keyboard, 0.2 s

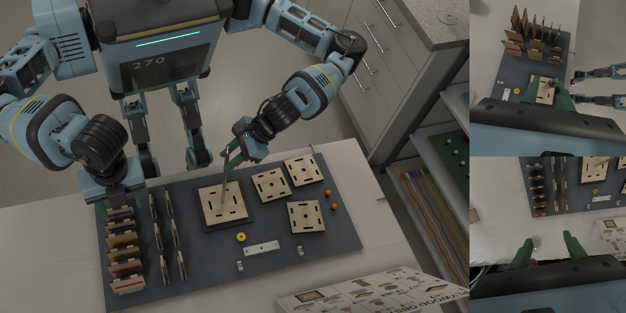R -178 798 375, 2 100 -8, 93 1 37, 60. L 43 953 590, -58 80 -16, -25 1 97, 32. Base. Camera 1250, 6 84 53, 100 -7 0

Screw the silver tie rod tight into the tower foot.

L> a1 r14 i2 l8
